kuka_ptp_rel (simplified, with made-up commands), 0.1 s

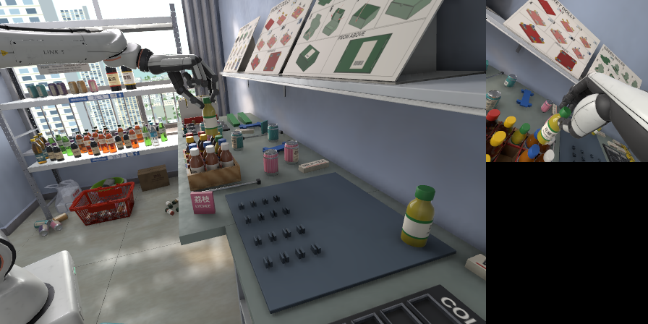R joints -16 -4 94 -70 57 50, 687 30 1119, 41 -21 -89, 79 -41 46, 20, tips 21 43 176, 34 84 178, 9 85 178, -14 61 79, -31 59 72. Torso joints 305. Base. Camera 291 -667 1219, 55 74 -39, 78 -63 -8

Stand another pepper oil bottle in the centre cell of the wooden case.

PTP_REL {A1 -1.89, A2 0.77, A3 -0.53, A4 -1.42, A5 1.62, A6 1.19}
GRIP(5.4)
